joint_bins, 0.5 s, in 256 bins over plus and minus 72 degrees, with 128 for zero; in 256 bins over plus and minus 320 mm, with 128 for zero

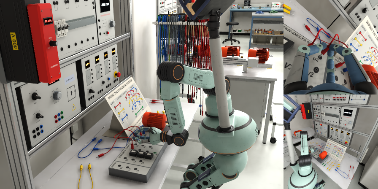R joints -61 56 129 63 -94 83, 346 291 103, 99 -3 -14, 0 -98 20, 5, tips 0 -21 146, 5 1 147, -6 2 147. Torso joints 219. Base. Camera -183 1585 881, 33 -87 -36, -94 -34 -3

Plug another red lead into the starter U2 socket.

129 129 128 127 127 129 19 128 127 128 129 129 129 127 129 129 128 128 128 128
